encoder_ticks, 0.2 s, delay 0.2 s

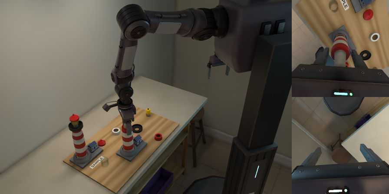R joints -6 4 -28 112 3 -105 25, 369 -69 214, 0 0 -100, 0 100 0, 110. L joints 42 112 -107 110 -26 -2 -5, 125 538 175, 0 0 -100, 100 3 0, 64. Torso joints 931. Base. Camera -857 731 1021, 79 -23 -56, -30 -95 -2
1979,2096,1726,3323,2087,856,2336,110,2529,3321,825,3294,1752,2030,1996,64,931,0,0,2048

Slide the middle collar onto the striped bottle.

1978,2097,1726,3324,2087,857,2336,110,2526,3366,858,3327,1720,2040,1992,64,931,0,0,2048
